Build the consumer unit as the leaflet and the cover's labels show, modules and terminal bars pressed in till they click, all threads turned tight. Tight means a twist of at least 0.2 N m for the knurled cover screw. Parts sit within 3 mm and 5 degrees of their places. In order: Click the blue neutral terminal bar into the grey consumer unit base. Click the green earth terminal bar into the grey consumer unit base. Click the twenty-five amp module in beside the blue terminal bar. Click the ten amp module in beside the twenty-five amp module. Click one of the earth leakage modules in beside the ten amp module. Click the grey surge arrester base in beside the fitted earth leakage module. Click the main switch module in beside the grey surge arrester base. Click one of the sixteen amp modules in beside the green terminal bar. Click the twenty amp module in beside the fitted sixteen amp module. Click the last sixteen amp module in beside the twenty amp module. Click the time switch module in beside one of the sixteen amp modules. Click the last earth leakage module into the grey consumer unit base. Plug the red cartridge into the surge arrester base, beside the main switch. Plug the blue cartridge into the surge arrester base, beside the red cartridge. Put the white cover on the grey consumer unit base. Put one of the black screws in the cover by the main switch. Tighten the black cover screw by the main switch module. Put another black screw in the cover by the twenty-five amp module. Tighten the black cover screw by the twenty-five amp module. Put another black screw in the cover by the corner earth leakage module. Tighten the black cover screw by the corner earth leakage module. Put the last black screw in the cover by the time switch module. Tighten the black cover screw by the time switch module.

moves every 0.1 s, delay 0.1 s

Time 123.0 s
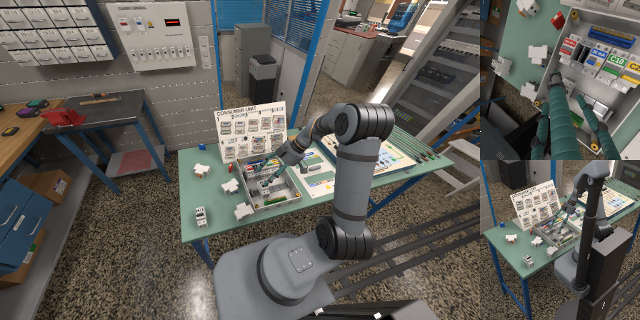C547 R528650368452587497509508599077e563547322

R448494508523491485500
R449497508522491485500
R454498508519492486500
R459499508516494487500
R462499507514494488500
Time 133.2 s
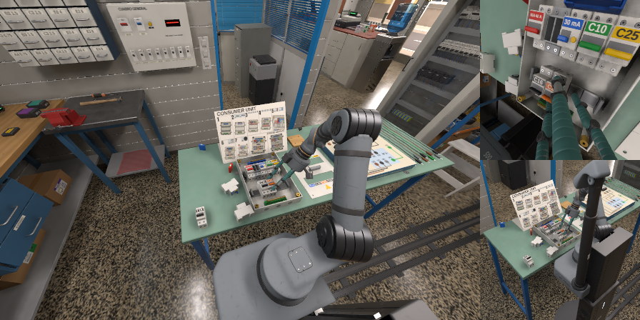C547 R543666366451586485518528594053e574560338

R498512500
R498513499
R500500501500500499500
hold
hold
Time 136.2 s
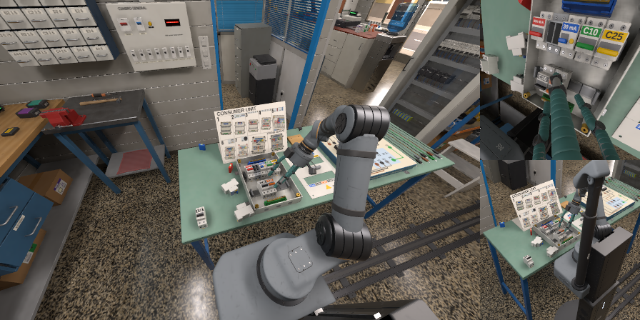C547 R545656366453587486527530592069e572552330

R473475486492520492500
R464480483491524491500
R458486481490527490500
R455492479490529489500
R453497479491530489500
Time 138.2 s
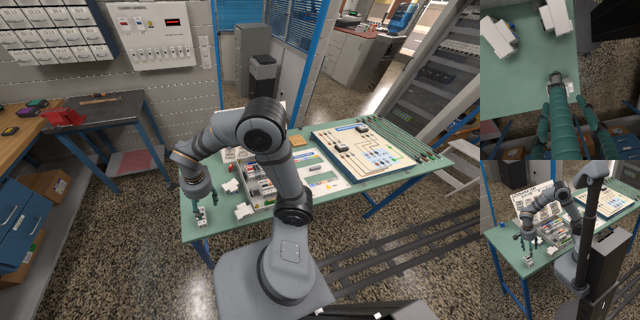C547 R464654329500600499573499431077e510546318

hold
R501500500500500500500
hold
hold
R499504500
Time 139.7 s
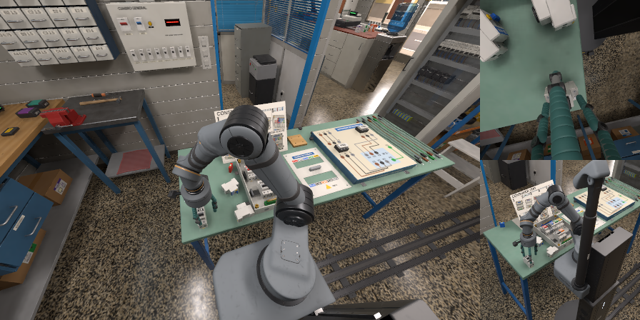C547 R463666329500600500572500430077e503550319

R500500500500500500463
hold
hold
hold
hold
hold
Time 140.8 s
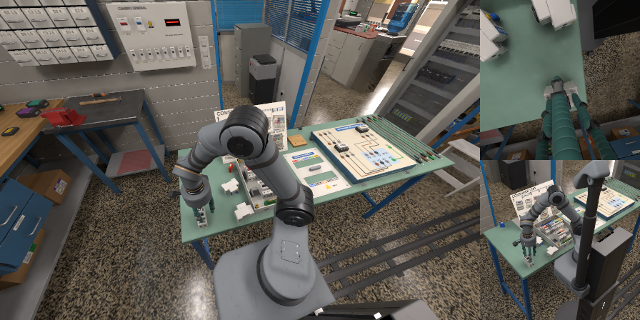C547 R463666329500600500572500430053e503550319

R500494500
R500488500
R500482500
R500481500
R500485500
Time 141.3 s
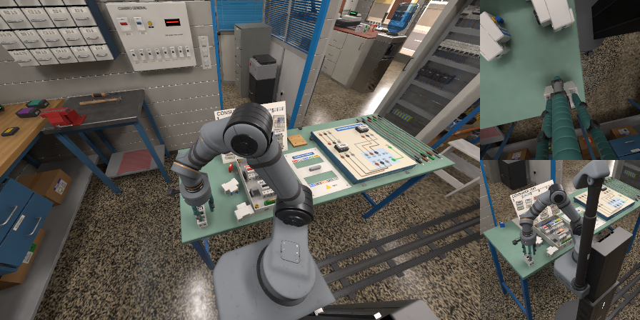C547 R463660329500600500572500430053e506547318

R500491500
hold
hold
hold
R504495502
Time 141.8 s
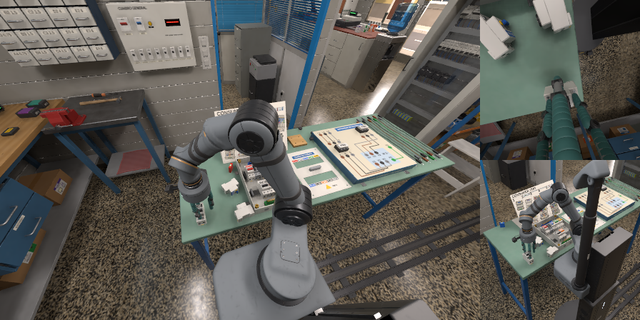C547 R463657329500600500572500430053e507546318

R509489504
R516482507
R523476510
R532471514
R539470517
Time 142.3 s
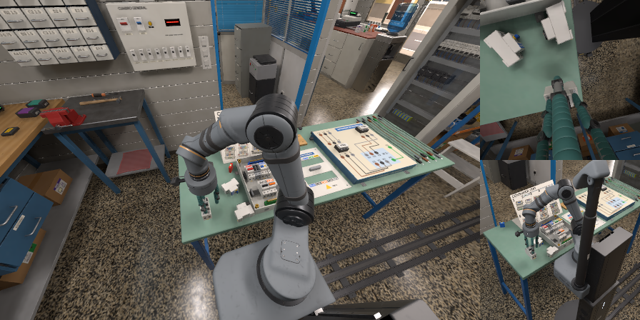C547 R471648333500600500572500430053e516543317

R546473520
R550479522499501499500
R554486524
R557493526
R559497527
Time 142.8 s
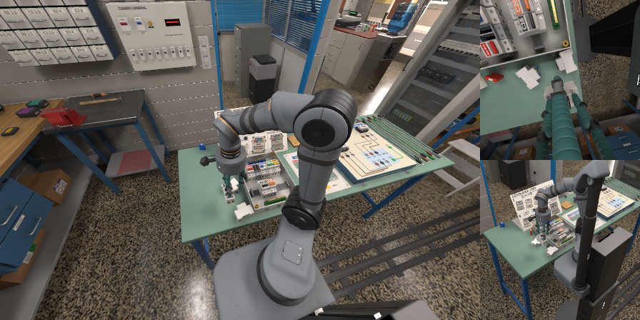C547 R496637344499600499571500430053e538539313

R559499526500500498500
R559500526
R559500527
R559500527
R559500527
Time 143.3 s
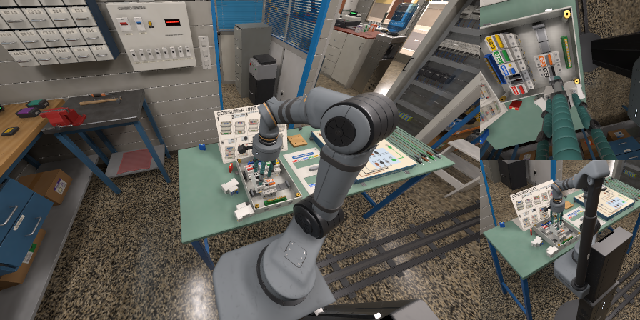C547 R531637359500600498571499430053e553539311

R554503525
R548507521e515505513
R537515517501500498500e513507515
R527522512
R514528507
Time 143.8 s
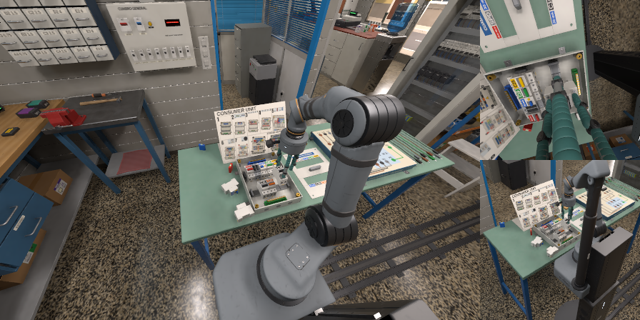C547 R554643368501600498571498430053e559542318

R504532503
R498531500
R496526499500500500500
R496519498
R497512499
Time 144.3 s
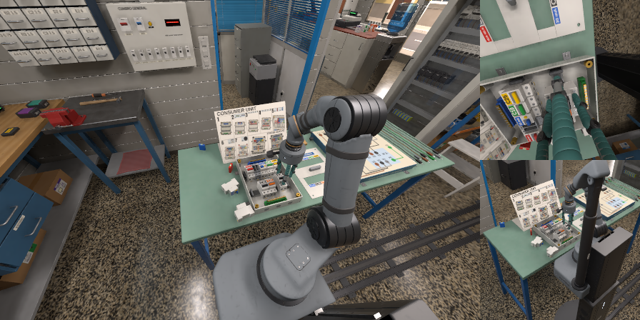C547 R554658369502600499571498430053e559546325

R499506499
hold
hold
hold
R499499500
R498500500500500501500
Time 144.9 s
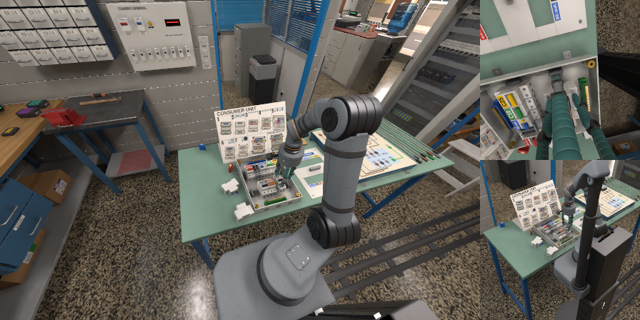C547 R554660368502600499571498430053e559546326

R497501499
R496501498501499502500
R496502498
R498503499
R499504500
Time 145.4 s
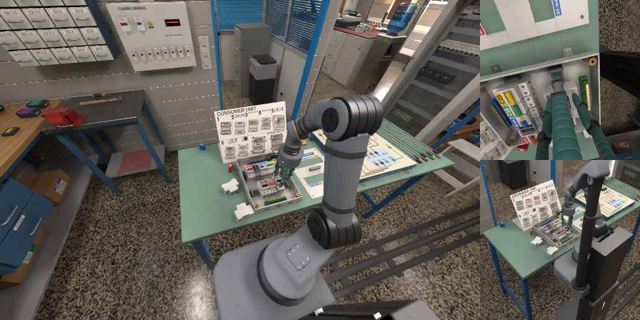C547 R552661368500600500572500430053e559546326

R500505500
R500505500
R500504500
R500505500
R500506500
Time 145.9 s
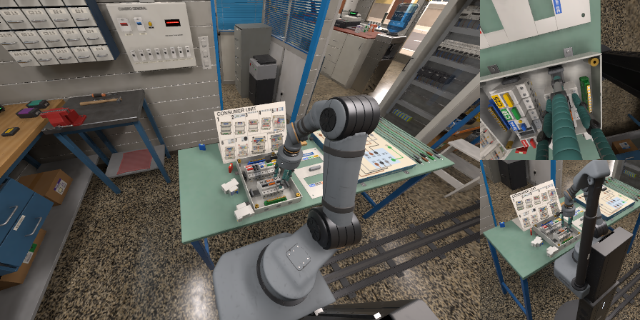C547 R552663368499600500572500430053e558547328

R500507500
R500508500500500500500
R500509500
R500511500
R499512500
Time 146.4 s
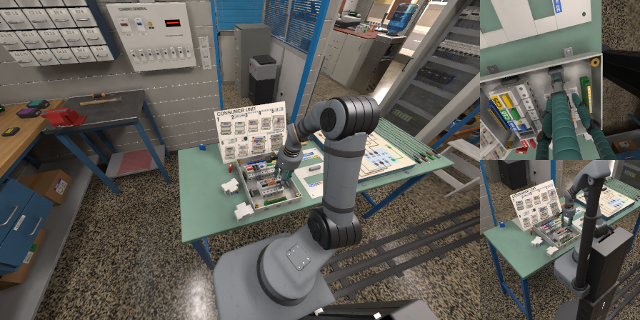C547 R552664369498600500572501430053e559547329

R500500501500500500500
R500500501500500500500
hold
hold
hold
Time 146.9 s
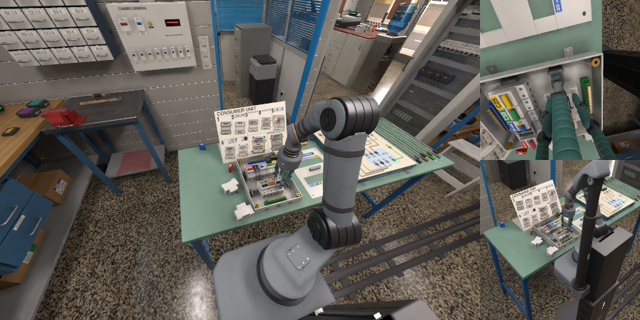C547 R552664368498600500572501430053e559547328

hold
R500500500
R500499500
R500498500500500499500
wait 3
R500499500
hold
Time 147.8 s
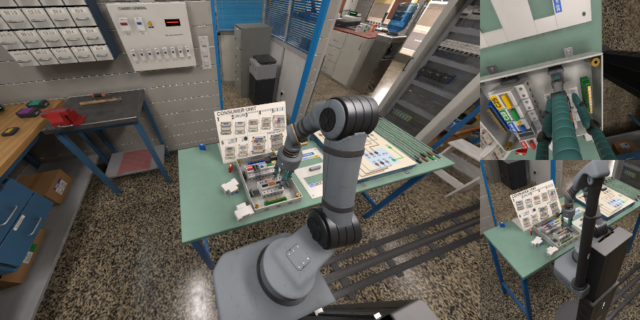C547 R552664368499600500572500430053e558547328

hold
hold
R500500500500500500516
hold
hold
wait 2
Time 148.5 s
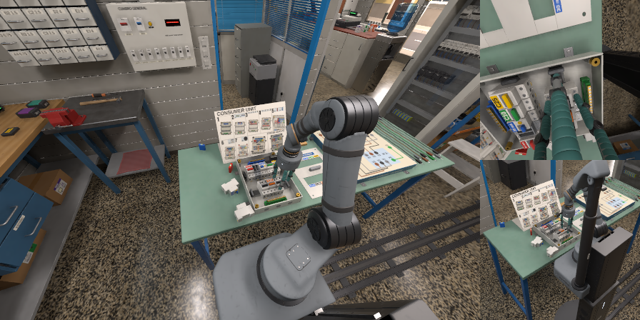C547 R552664368499600500572500430069e558547328

hold
R500499499
R500495500
R500490500
R499486500500501500500
R497485499499503499500
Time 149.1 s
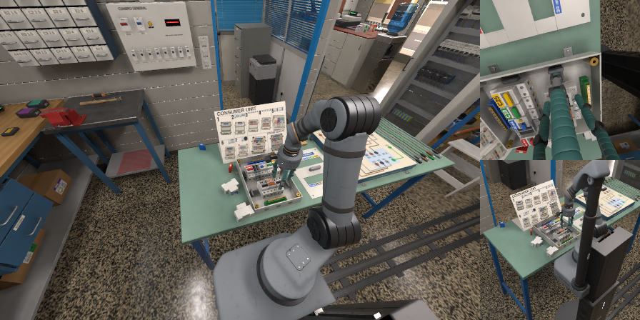C547 R552661368499600500572500430069e559546325

R492484497498506498500
R487484494496510497500
R481487491494515495500
R475491488493519494500
R468495485492524492500
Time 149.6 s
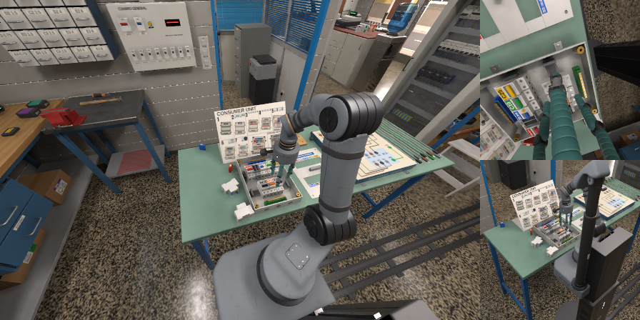C547 R545653365504600493557492418069e552544325

R464498482491527491500
R463500482490528490500
R463500481490528489500
R462500482492528487500
R462500481493527486500
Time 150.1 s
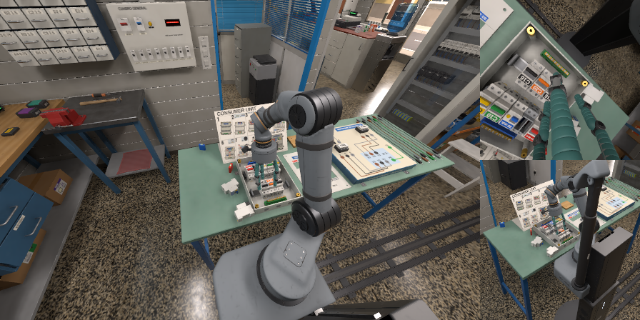C547 R529652357513596474514472405069e539546333

R462500481493527485500
R464501482493526484500
R466504484494524485500
R470508485495521486500
R477513488496517489500e477520515
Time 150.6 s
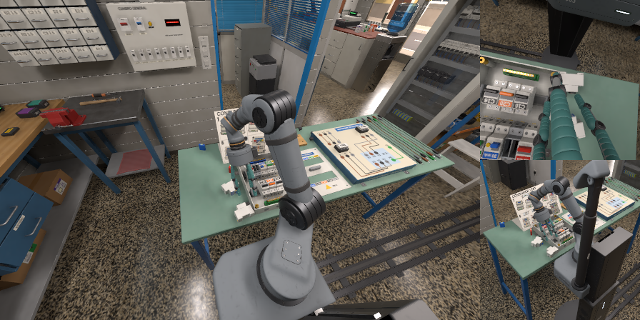C547 R507653347523585452455466417069e516555345

R483516491497513492500
R490516495498509495500
R494515498499505497500
R497513499
R499509499500501500500
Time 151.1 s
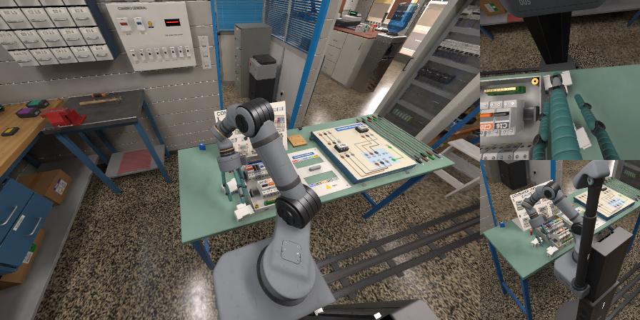C547 R500660343524579444437469429069e509562351

R501504500
hold
hold
hold
R501504498
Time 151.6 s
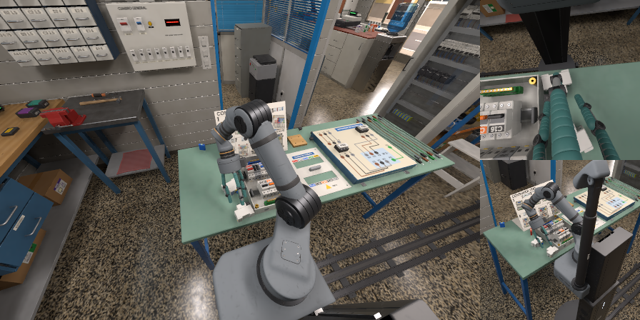C547 R500662343523579444437469429069e509563351

R502508497
R504512494
R505515492500499499500
R505516491
R504514492
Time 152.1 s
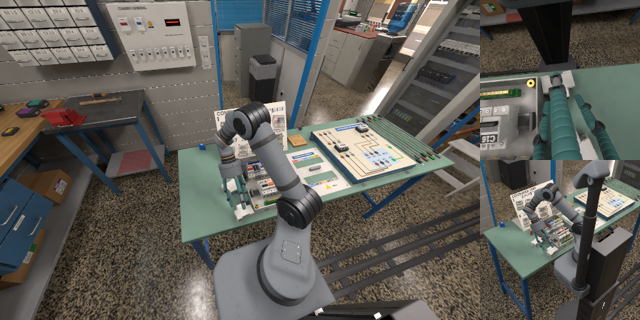C547 R502669340525579444437469429069e508565352

R503510494
R502506496
hold
hold
hold
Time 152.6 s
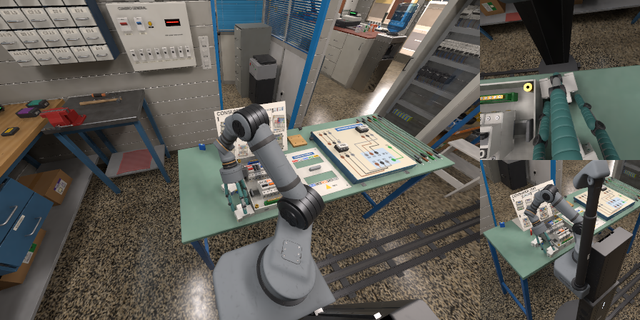C547 R503672338525579444437469429069e508566352

R500500500500500500471
hold
hold
hold
hold
hold
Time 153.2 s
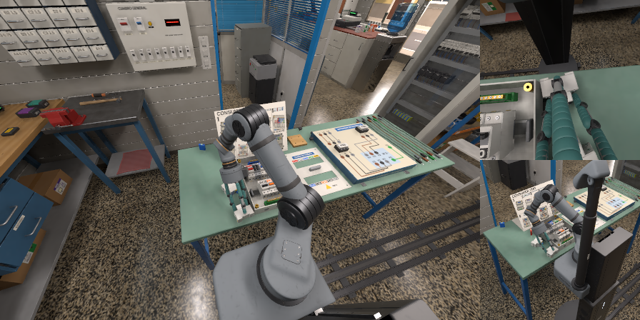C547 R503672338525579444437469429053e508566352

hold
hold
R500498500
R500494500
R500488500
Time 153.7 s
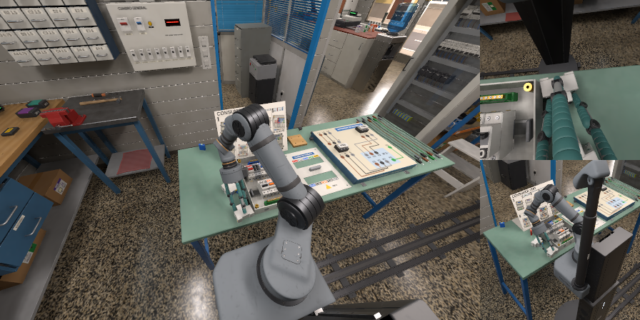C547 R503671338525579444437469429052e508566351

R500482500
R500481500
R500485500
R500491500
R500497500
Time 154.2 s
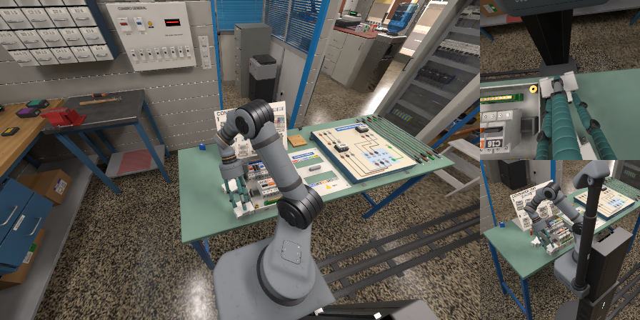C547 R503663338524579444437469429052e510561348

hold
hold
hold
R500494501500500501500
R500487501501499502500
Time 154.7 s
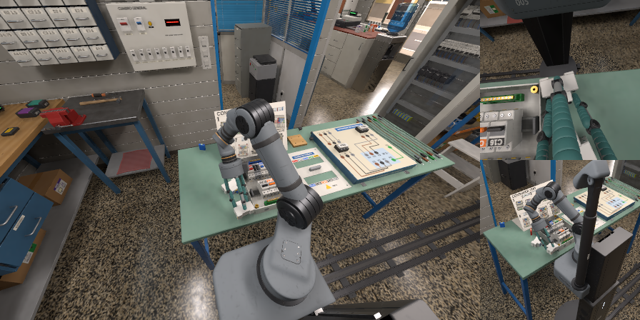C547 R503662338524579444437469429052e511560348

R501480500501496503500
R502476498501493505500
R504475494502489508500
R506475490503485510500
R508481485504480513500
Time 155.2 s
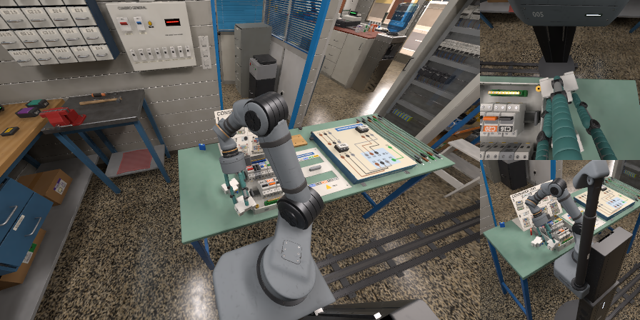C547 R504651336523584451450466420052e516553341

R508488483504477515500
R507495486505474516500
R504498492506472516500
R501500500507471515500
R497500508507471513500
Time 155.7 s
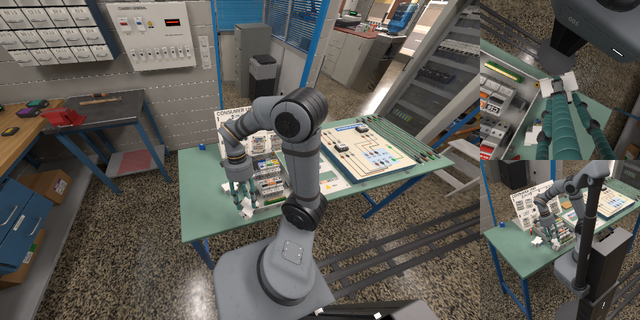C547 R507647330516594470503469405052e530542323

R494501517508471512500
R491503525509471511500
R491507525508474510500
R492512523508477508500
R494515518507481506500
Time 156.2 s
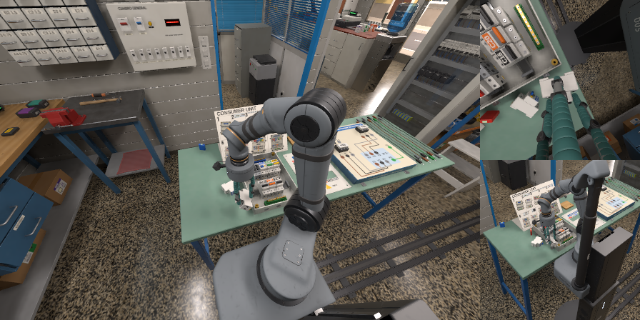C547 R503651342505600492558491419052e535541318

R496515513505486505507
R498514508503492503500
R499512505502495502500
R499509502
R500508500
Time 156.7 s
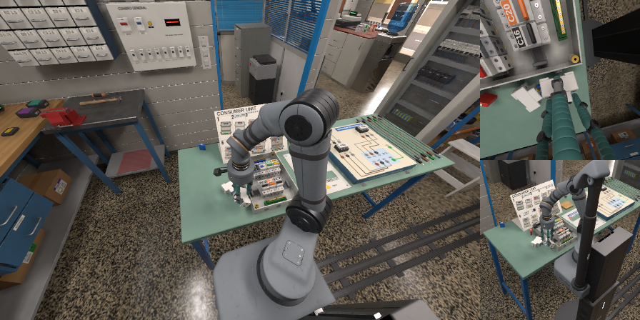C547 R502658346500600498571499429053e533542320

R501510500
R502511501
R504508501
R505504501
R506499501
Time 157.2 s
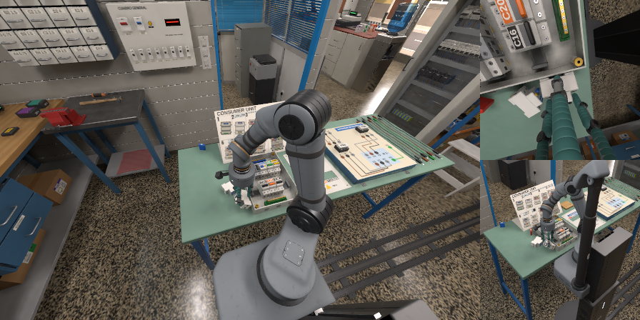C547 R504662346500600498571499429053e532543322

R506495502500500499500
R507492502
R508491502501500498500
R509491503
R511492503501500498500
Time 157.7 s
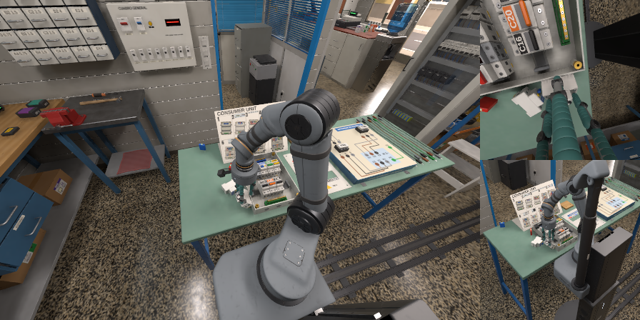C547 R506659347501600499571499430054e535542321

R512492503501500497500
R512492503
R511493503501500498500
R511494503
R509495503
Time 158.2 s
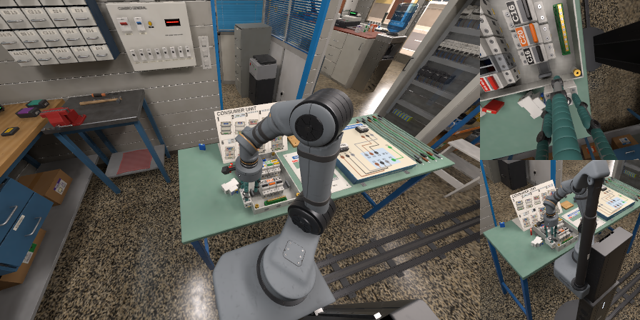C547 R512655349503600500571498430054e540541318

R506497502
R502497501501500498500
R499496500501500499490
R496491499
R495487498
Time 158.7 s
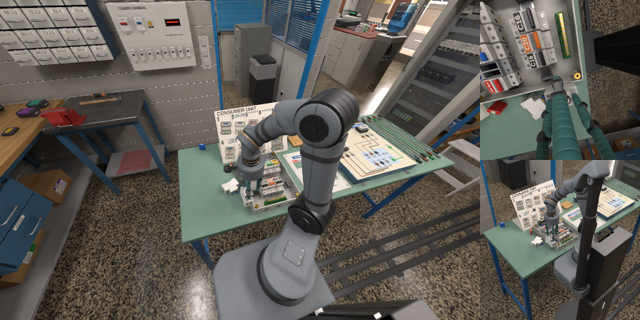C547 R513652349504600501571498430053e541540316

R496486499
R498489500
R500494500
hold
hold
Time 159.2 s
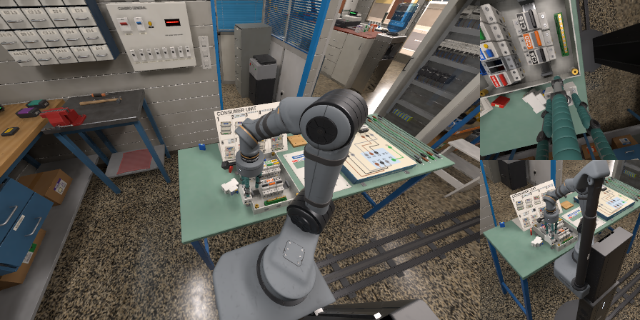C547 R512648349504600501571498430053e542539314

hold
R503496502
R507491504500500499500
R514484506
R521480509500500499500
R530478513500500498500
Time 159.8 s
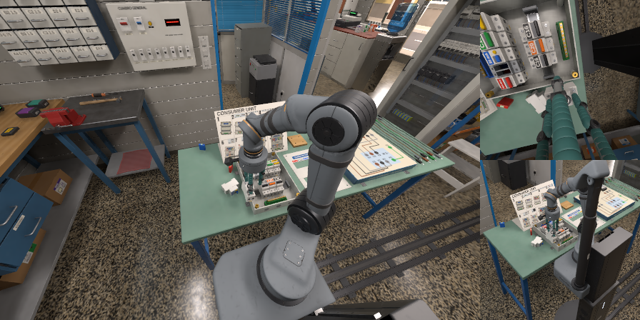C547 R516643351505600501571497430053e545539313

R537477517501500498500
R544481520501500497500
R549485522501500497500
R552492523501500497500e514502503
R554497524501500497500e514502507
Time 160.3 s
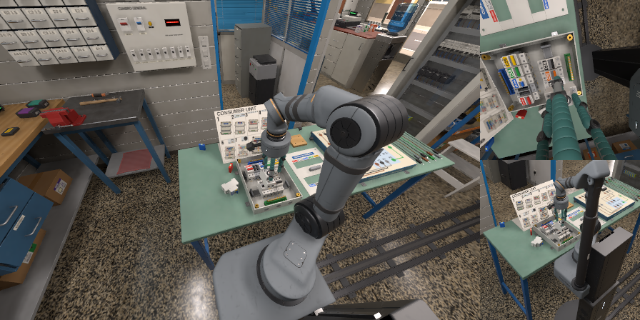C547 R538633360508600502572495430053e553539309

R551503522501500497500e511503510
R544507520502500497500e509504511
R533514516501500497500
R524520512501500497500
R513526507
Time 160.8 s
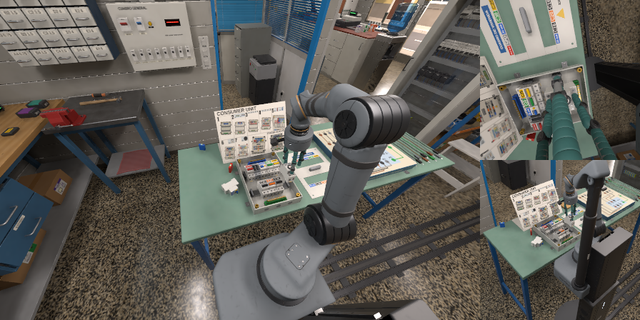C547 R562639371513599502571492430053e559541316

R505529503
R499528499
R496524498501500500500
R496517498
R497510499
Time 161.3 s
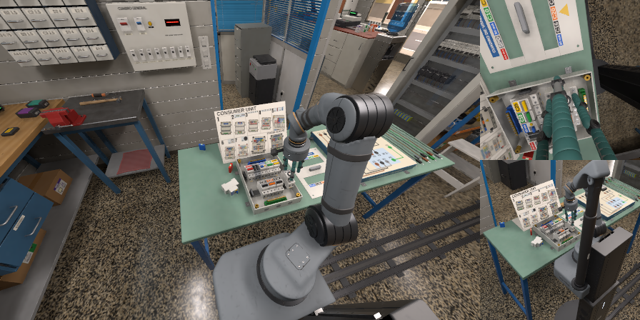C547 R563652371514599503571492430053e559543322

R498504499
R499501500
hold
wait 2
R498500499
R496501499
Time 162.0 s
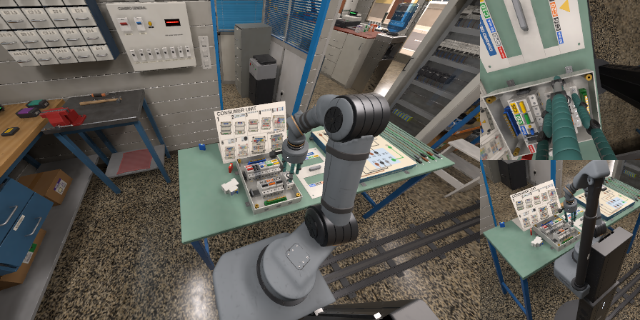C547 R562654371514599503571492430053e558544323

R495502499
R496502499
R498503499
R499504499
R500505500
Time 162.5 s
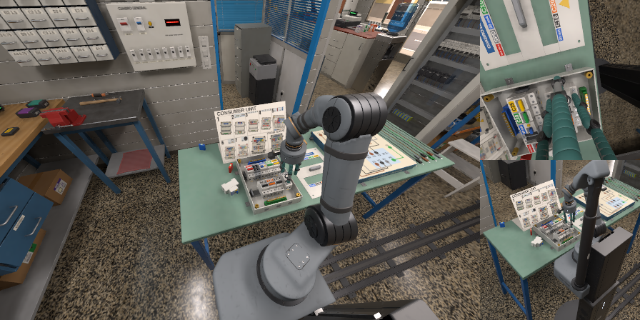C547 R561655370514599503571492430053e557544323

R500505500
R500506500
R500505500
R500505500
R500505500
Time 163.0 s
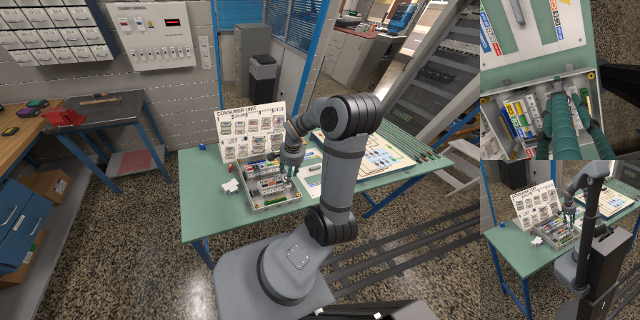C547 R561658370514599503571492430053e557545325

R500505500
R500505499
R500505500
R500505500
R500506500
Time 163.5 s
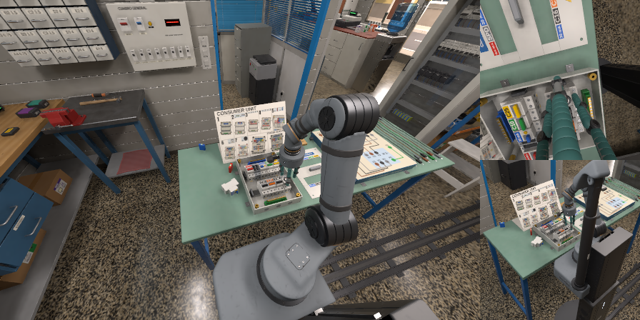C547 R561661371514599504571493430053e557546327

R500507500
R500508500
R500510500
R500511500
R500511501
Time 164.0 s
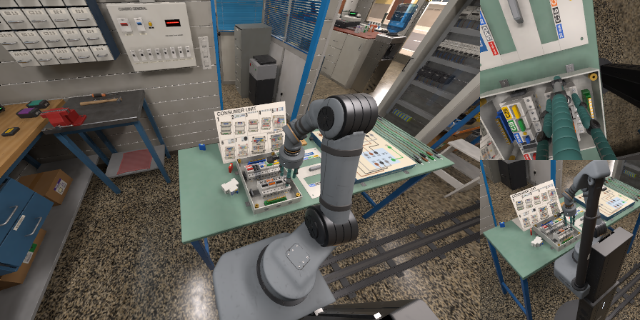C547 R561662371514599504571493430053e557546328

R500512500
R500501502500500500500
R500501501
hold
hold
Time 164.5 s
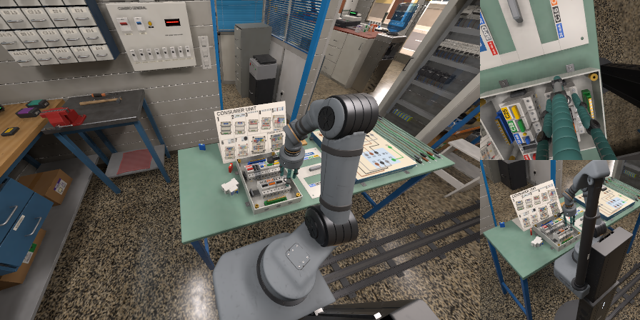C547 R561662370513599504571493430053e557546327

hold
hold
R500499500499500500500
R500498500
hold
hold
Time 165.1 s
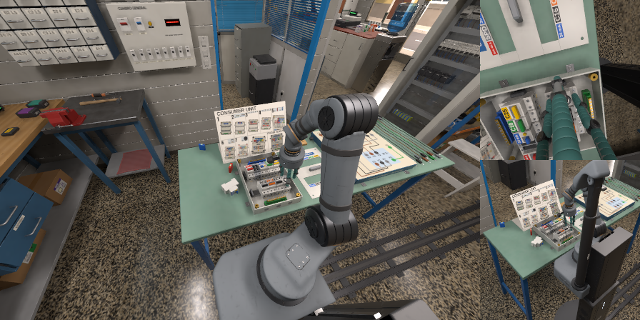C547 R561662370513599504571493430053e557546327

R500499500500500500500
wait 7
R500500500500500500516
hold
hold
hold
hold
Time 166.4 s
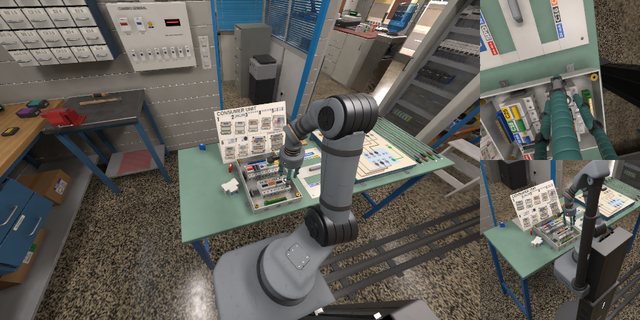C547 R561662370513599504571493430066e557546327

hold
R500499500
R500495500
R499490500
R497486499
R493484498499498500500
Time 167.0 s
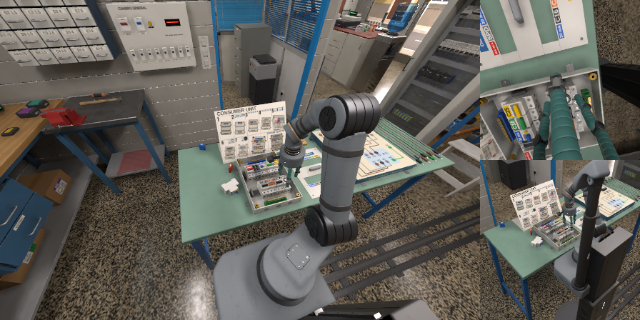C547 R560659370513599504571493430069e557545325

R485483497499495500500
R475483496498491501497
R463487493498486501500
R453492491497482502500
R444497490497479503500
